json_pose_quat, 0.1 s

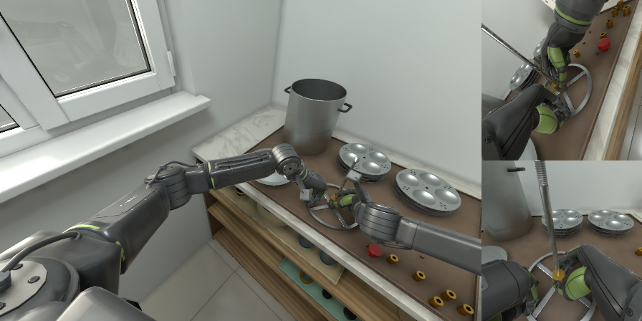R 576 -94 906, 32 52 -79, 82 -56 -4, 20, tips 14 30 124, 24 65 125, 4 65 126, -10 41 57, -22 41 52. L 547 -14 889, 1 0 -100, -56 83 -1, 0, tips 13 -44 122, 24 -46 122, 6 -53 124, -10 -43 56, -22 -42 51. Base. Camera 99 33 1438, 67 29 -68, 40 -92 0
{"right": {"position": [0.576, -0.094, 0.906], "rotation": [0.168, -0.840, -0.436, -0.277], "gripper": 0.020, "thumb": [0.014, 0.030, 0.124], "index": [0.024, 0.065, 0.125], "middle": [0.004, 0.065, 0.126], "ring": [-0.010, 0.041, 0.057], "little": [-0.022, 0.041, 0.052]}, "left": {"position": [0.547, -0.014, 0.889], "rotation": [0.005, -0.296, 0.955, -0.003], "gripper": 0.000, "thumb": [0.013, -0.044, 0.122], "index": [0.024, -0.046, 0.122], "middle": [0.006, -0.053, 0.124], "ring": [-0.010, -0.043, 0.056], "little": [-0.022, -0.042, 0.051]}, "base": [0.000, 0.000, 0.000]}

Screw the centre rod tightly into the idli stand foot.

{"right": {"position": [0.576, -0.094, 0.905], "rotation": [0.169, -0.841, -0.434, -0.275], "gripper": 0.006, "thumb": [0.016, 0.043, 0.120], "index": [0.023, 0.058, 0.123], "middle": [0.005, 0.057, 0.123], "ring": [-0.010, 0.042, 0.056], "little": [-0.021, 0.041, 0.052]}, "left": {"position": [0.547, -0.013, 0.886], "rotation": [0.005, -0.297, 0.955, 0.000], "thumb": [0.020, -0.073, 0.105], "index": [0.020, -0.037, 0.117], "middle": [0.004, -0.037, 0.115]}}
